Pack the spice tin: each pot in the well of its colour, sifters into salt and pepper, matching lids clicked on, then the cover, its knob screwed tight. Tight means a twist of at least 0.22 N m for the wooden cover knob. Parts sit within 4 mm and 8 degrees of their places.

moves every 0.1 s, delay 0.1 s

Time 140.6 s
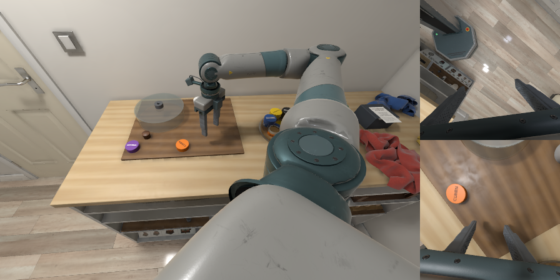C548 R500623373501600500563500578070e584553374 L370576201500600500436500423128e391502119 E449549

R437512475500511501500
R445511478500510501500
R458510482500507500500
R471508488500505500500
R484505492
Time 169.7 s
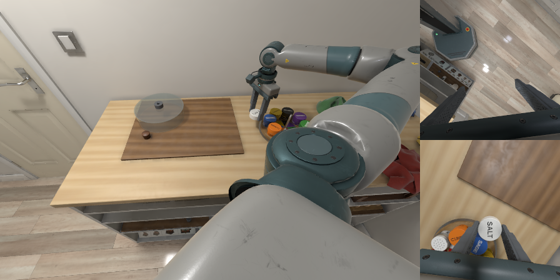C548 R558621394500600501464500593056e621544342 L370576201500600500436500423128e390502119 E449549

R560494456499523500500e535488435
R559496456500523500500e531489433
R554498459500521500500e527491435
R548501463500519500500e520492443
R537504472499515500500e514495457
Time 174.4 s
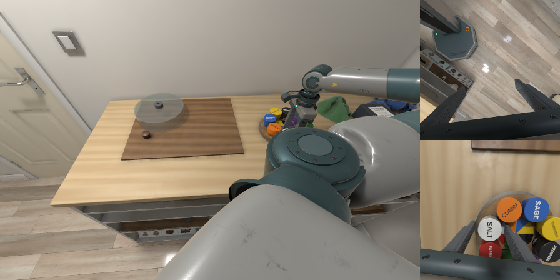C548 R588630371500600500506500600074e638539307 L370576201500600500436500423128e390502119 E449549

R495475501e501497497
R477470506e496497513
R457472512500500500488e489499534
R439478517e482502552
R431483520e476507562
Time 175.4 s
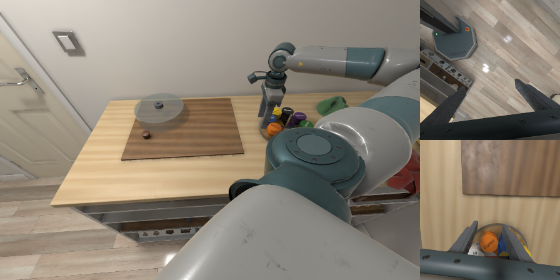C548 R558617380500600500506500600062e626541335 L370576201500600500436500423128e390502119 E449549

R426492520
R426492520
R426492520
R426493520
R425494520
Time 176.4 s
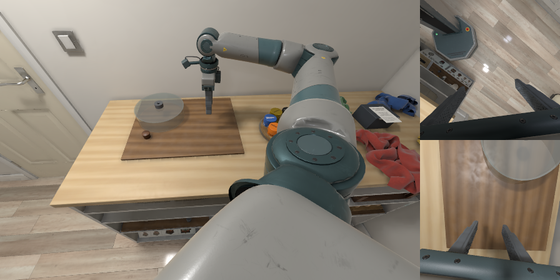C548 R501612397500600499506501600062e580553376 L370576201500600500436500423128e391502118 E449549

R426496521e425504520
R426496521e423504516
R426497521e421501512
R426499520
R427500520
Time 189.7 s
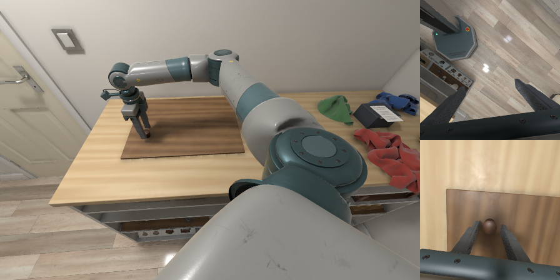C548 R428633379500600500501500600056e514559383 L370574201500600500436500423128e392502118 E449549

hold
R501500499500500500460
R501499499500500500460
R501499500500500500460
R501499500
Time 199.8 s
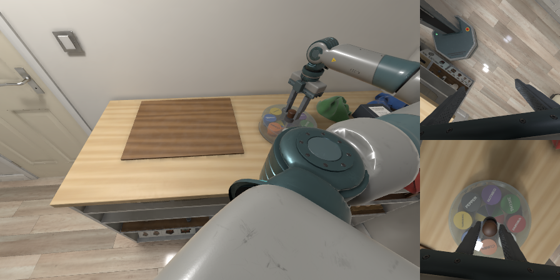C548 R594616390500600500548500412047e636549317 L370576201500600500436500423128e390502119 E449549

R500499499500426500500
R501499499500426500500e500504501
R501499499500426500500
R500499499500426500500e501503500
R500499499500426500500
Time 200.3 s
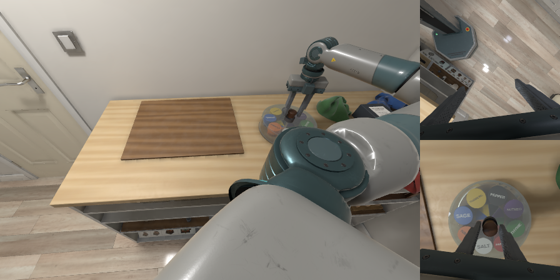C548 R594616391500600500600500493047e636549317 L370576201500600500436500423128e390502119 E449549

R500499499500426501500e500501500
R501499499500426501500
R501499500500426501500e501502500
R501499499500426500500
R500499499500426500500e500502501
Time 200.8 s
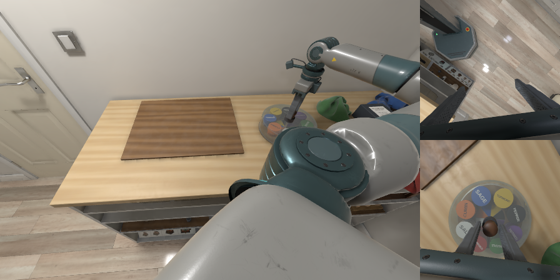C548 R594616391500600500568500573047e636549317 L370576201500600500436500423128e390502119 E449549

R500500499500426500500
R500499499500426500500e500502501
R500499499500426500500
R500499499500426500500e501502500
R500499499500426500500
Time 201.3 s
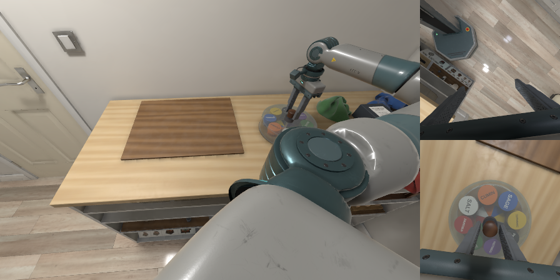C548 R594616391500600500466500594047e636549317 L370576201500600500436500423128e390502119 E449549

R500499499500430500500e500501501
R500499499500448500500
hold
R501499499500487500500
R501499499500496500460
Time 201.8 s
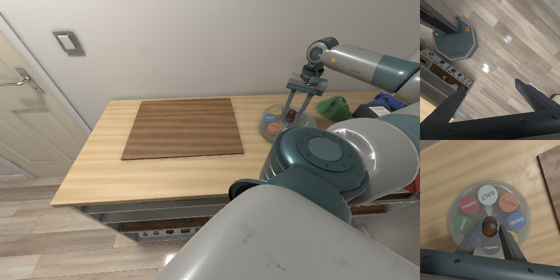C548 R594616391500600500412500547047e636550317 L370576201500600500436500423128e390502119 E449549

R501499499500499500460
R500499499500500500460
R500499499500500500490
R500499499500504500490
R500499499500522500490
R500499499500544500500e500501501
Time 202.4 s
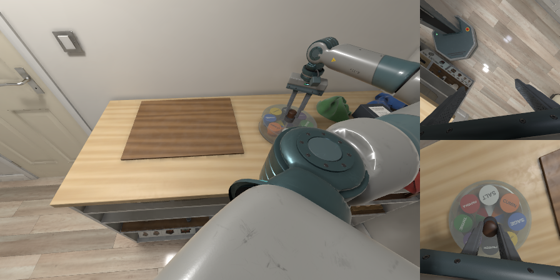C548 R594616391500600500411500545034e636549317 L370576201500600500436500423128e390502119 E449549

R500499499500561500500
R500499499500569500500e501503500
R500499499500572500500
R500499499500574500500e500502501
R501499499500574500500
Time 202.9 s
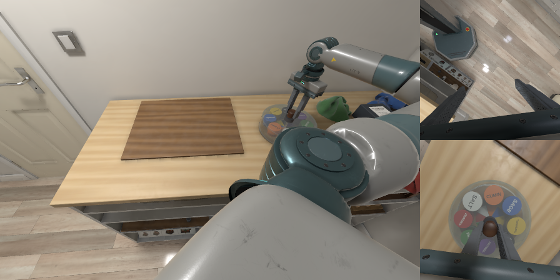C548 R594616391500600500455500589034e636549317 L370576201500600500436500423128e390502119 E449549

R501499499500574500500e501502500
R501499499500574500500
R501499498500574500500e500501500
R500499498500574500500
R500499498500574500500e500501501
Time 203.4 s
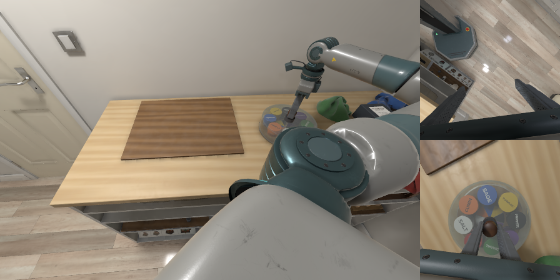C548 R594616391500600500558500581034e636549317 L370576201500600500436500423128e390502119 E449549

R500499498500574500500
R500499498500574500500e500501501
R500499498500574500500
R500499498500574500500e500500500
R500499498500574500500e500501500
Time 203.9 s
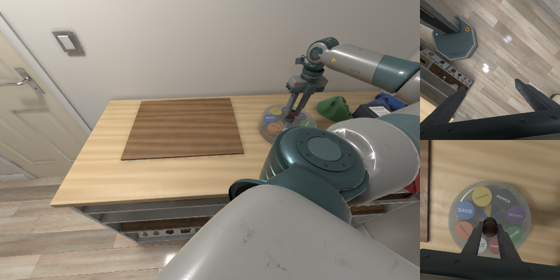C548 R594616391500600500600500505034e636549316 L370576201500600500436500423128e390502119 E449549

R500499498500574500500
R500499498500574500500e500501501
R500499498500574500500
R499499498500574500500e500502501
R499499498500574500500
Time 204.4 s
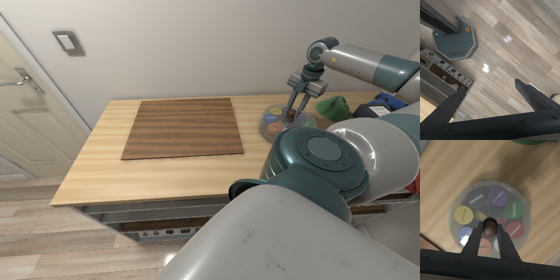C548 R594616391500600500550500413034e636549316 L370576201500600500436500423128e390502119 E449549

R499499498500574500500e500500500
R499499498500571500500
R499499499500552500500e500501501
R499499499500531500500
hold
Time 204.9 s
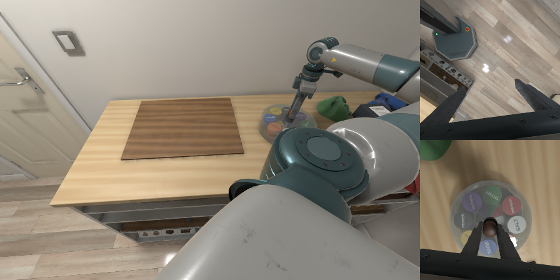C548 R594616391500600500459500409034e635548316 L370576201500600500436500423128e390502119 E449549

hold
hold
hold
R499498499500499500514
R499498499500499500513
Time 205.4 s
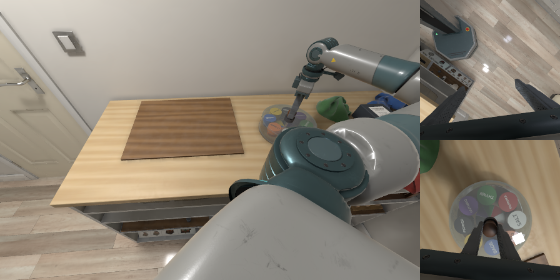C548 R594617391500600500448500414034e635549317 L370576201500600500436500423128e390502119 E449549

hold
hold
R501499499500496500500
R501500499500478500500
R501500499500457500500e500501500
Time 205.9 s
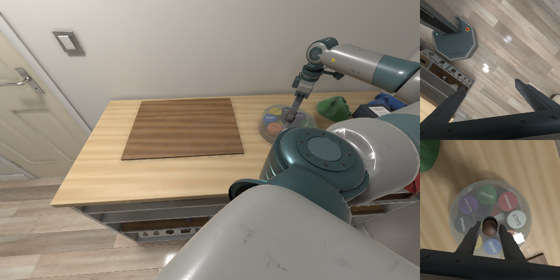C548 R594616391500600500450500414047e636549317 L370576201500600500436500423128e390502119 E449549

R500499499500439500500
R500499499500431500500e500503501
R500499499500427500500
R500499499500426500500e500502500
R500499499500426500500
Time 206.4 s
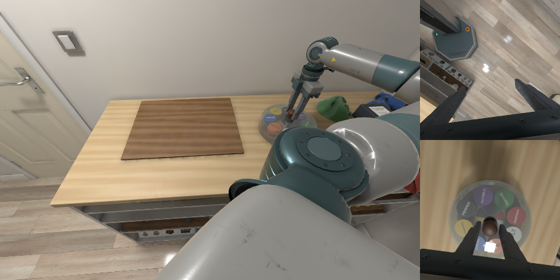C548 R594616391500600500520500402047e636549317 L370576201500600500436500423128e390502119 E449549

R500499499500426500500e501502499
R501499499500426500500
R501499499500426501500e500502500
R501499499500426501500
R500499499500426500500e500503501
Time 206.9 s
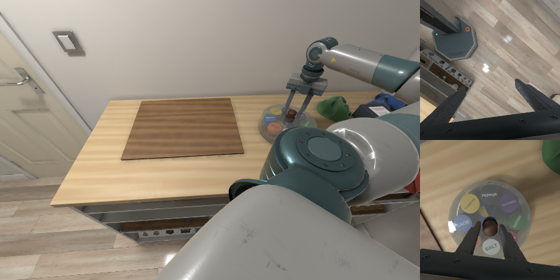C548 R594616391500600500593500464047e636549317 L370576201500600500436500423128e390502119 E449549

R500499499500426500500
R500499499500426500500e501503500
R500499499500426500500
R500499499500426500500e500502501
R501499499500426500500
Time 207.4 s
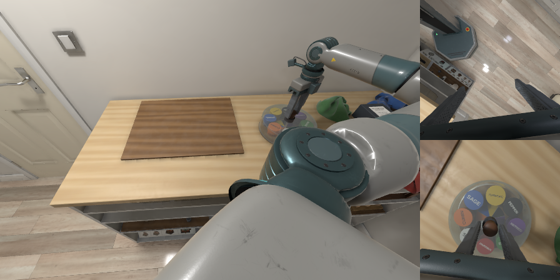C548 R594616391500600500581500558047e636549317 L370576201500600500436500423128e390502119 E449549

R501499499500426500500e500501500
R501499499500426500500
R500499499500426500500e501502500
R500499499500426500500
R500499499500426500500e500502501
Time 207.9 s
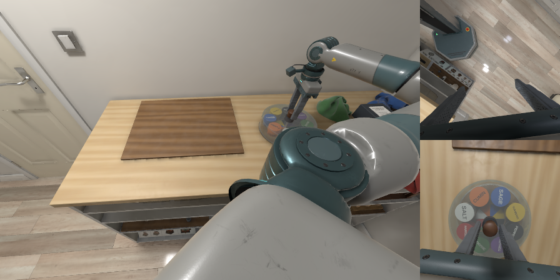C548 R594616391500600500495500600047e636549317 L370576201500600500436500423128e390502119 E449549

R500500499500426500500
R500499499499430500500e500501501
R500499499499448500500
hold
hold
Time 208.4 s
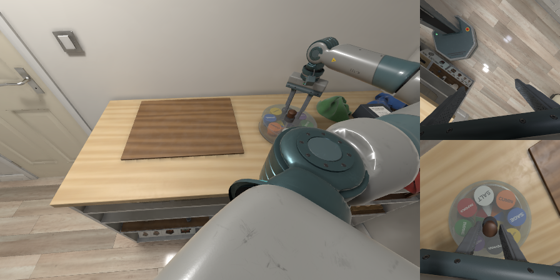C548 R594616391500600500420500560047e636549317 L370576201500600500436500423128e390502119 E449549

R501499499500496500460
R501499499501499500460
R501499499501500500460
R500499499500500500490
R500499499500504500490
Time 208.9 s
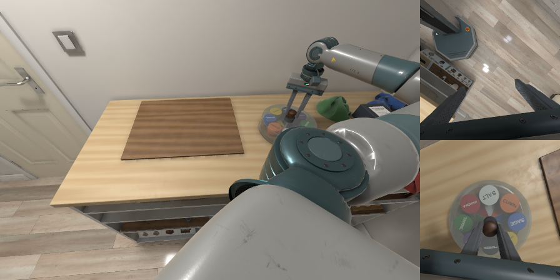C548 R594616391500600500411500545034e636549317 L370576201500600500436500423128e390502119 E449549

R500499499500522500490
R500499499500544500500e501501499
R500499499500561500500
R500499499500570500500e501502499
R500499499500572500500
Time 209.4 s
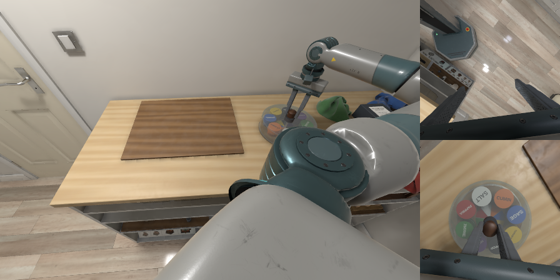C548 R594616391500600500432500573034e635549317 L370576201500600500436500423128e390502119 E449549

R501499499500574500500e501502499
R501499499500574500500
R501499499500574500500e501502499
R501499499500574500500
R501499499500574499500e500501501
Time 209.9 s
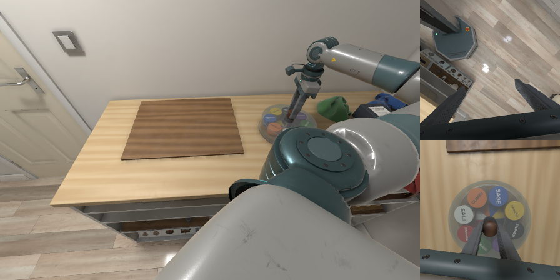C548 R594616391500600500523500597034e636549317 L370576201500600500436500423128e390502119 E449549

R500499498500574499500
R500499498500574499500e500502501
R500499498500574499500
R500499498500574500500e500501500
R500499498500574500500
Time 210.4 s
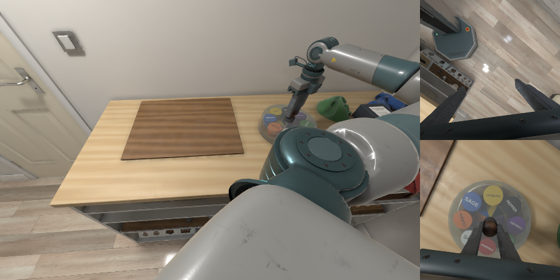C548 R594616391500600500594500534034e635549317 L370576201500600500436500423128e390502119 E449549

R500499498500574500500e500501501
R500499498500574500500
R500499498500574500500e500502501
R500499498500574500500
R500499498500574500500e500500500
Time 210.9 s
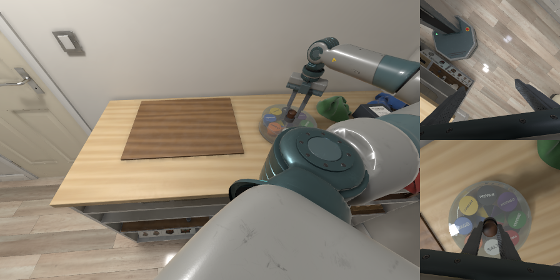C548 R594616391500600500580500439034e636549316 L370576201500600500436500423128e390502119 E449549

R500499498500574500500
R499499498500574500500e500501501
R499499498500574500500
R499499498500571500500e499500502
R499498499499552500500
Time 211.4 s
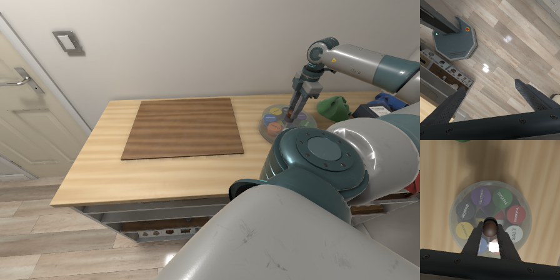C548 R594616391500600500492500400034e636549316 L370576201500600500436500423128e390502119 E449549

hold
R499498499500513500500
hold
hold
hold
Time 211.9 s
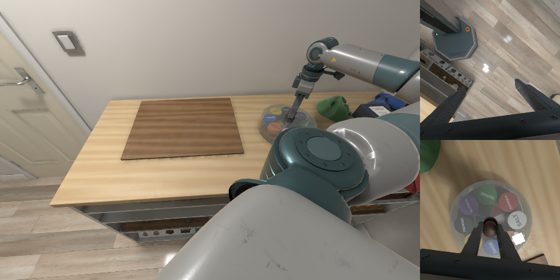C548 R594616391500600500449501414034e635548316 L370576201500600500436500423128e390502119 E449549

hold
R499498499499499500514
R499498499499499500513
R500499499
R501500499500500500500
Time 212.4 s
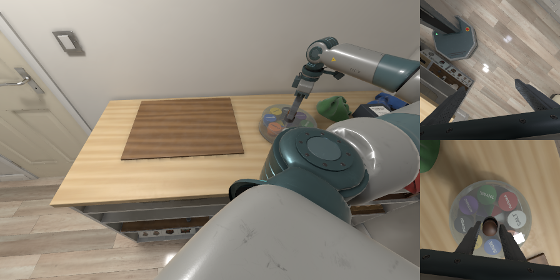C548 R594616391500600500449500414047e635548317 L370576201500600500436500423128e390502119 E449549

R501500499500497500500
R501499499500478500500e501504499
R501499499500456500500
R500499499500439501500e500503500
R500499499500430501500
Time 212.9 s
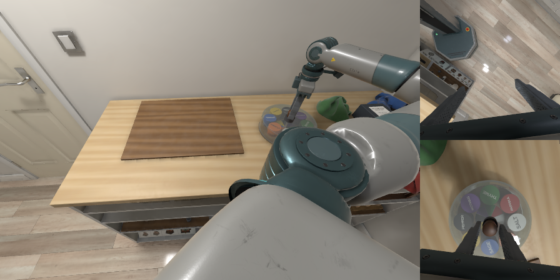C548 R594616391500600500465500406047e635549317 L370576201500600500436500423128e390502119 E449549

R500499499500428501500e500500500
R500499499501426500500e501501498
R501499499501426500500
R501499499500426500500e501503499
R501499499500426500500
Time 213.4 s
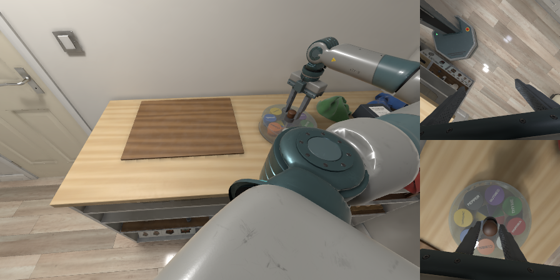C548 R594616391500600500556500417047e636549317 L370576201500600500436500423128e390502119 E449549

R500499499500426500500e500503501
R500499499500426500500
R500499499500426500500e500502501
R500499499500426500500
R500499499500426500500e500502501
